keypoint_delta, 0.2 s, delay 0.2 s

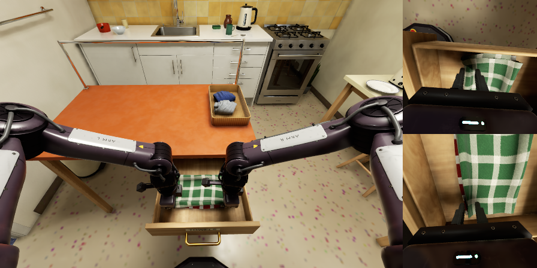R 102 644 250, 0 100 3, -1 -3 100, 24. L -115 644 247, 0 100 3, -1 -3 100, 24. Base. Head 0 46. Camera 1408, 0 72 69, 100 0 0

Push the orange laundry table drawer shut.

R500468500500500490500502502 L500468500500501502500499490 B500500500
